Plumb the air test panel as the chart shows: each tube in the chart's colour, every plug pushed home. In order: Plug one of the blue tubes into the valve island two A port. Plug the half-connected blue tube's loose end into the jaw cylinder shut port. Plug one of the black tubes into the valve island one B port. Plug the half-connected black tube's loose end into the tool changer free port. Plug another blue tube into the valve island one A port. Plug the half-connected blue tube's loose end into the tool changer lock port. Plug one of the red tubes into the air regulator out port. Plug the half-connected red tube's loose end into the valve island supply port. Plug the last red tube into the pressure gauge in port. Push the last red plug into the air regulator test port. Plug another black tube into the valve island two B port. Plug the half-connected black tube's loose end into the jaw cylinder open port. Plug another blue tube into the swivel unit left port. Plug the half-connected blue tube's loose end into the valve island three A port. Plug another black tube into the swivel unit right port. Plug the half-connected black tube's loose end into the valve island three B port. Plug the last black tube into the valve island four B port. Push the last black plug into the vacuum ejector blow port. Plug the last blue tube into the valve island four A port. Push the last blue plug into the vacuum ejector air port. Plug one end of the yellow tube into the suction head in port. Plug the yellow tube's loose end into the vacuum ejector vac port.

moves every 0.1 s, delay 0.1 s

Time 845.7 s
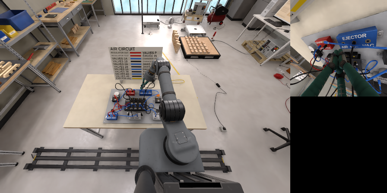C557 R491703408455587480579549536002e528606374 E500557

R500495500
R500489500
R500479500
R499471499
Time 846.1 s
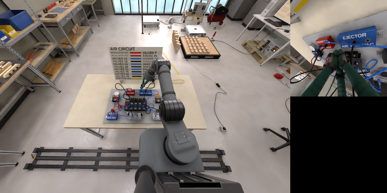C557 R491700408455587480579549536002e528601374 E500557

R500463499
R500458499
R500455499
R500455500
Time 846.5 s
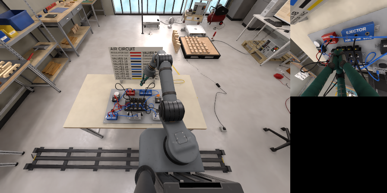C557 R491685408455587481579549536002e528591372 E500557

R500456500
R500456500
R500457500
R500459500500499501522
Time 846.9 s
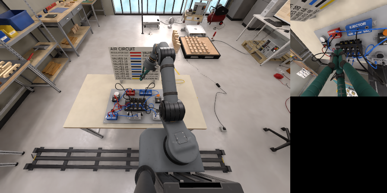C557 R491663408455587481579549536002e529578367 E500557

R499466501502496501500
R498475501505494501500
R496485503507491502500
R496494503509488502500
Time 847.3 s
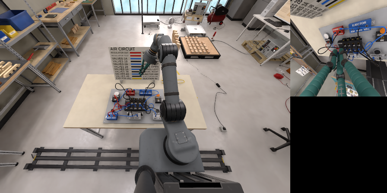C557 R490651409455588482577548542013e529574364 E500557

R496499504511487502500
R496501505512486503500
R495501505512486503500
R495501505512486502500
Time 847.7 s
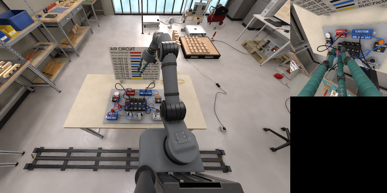C557 R489649410455588487565542563024e529571363 E500557

R495502504512486502500
R495501504512487503500
R496501504512487503500
R496501504512486502500
